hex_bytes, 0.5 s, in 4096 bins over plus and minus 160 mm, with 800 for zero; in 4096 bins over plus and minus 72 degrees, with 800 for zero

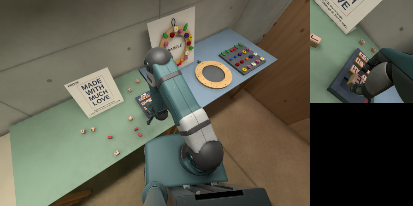R -38 874 422, -1 99 14, -53 -12 84, 13, tips 15 26 124, 15 64 125, 6 44 63. Base. Camera 945, 0 87 49, 100 0 0

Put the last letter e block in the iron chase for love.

80D8018E481A80380EFFF800800800800800800800800800800800800
